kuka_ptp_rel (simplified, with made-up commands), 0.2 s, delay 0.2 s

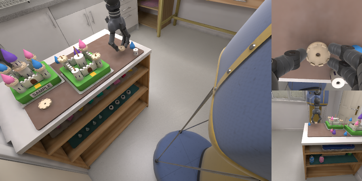R joints 101 47 -120 112 -66 -2 -100, 684 -290 866, 0 0 -100, -28 -96 0, 38, tips 0 -30 177, 15 30 178, -15 31 178. Torso joints 738. Camera 250 279 1305, 32 -52 -79, -89 -45 -6

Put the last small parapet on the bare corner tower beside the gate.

PTP_REL {A1 2.00, A2 -2.51, A3 1.54, A4 0.18, A5 -1.78, A6 2.75, A7 5.17}
GRIP(23.3)
SET_torso({t1 -0.8})
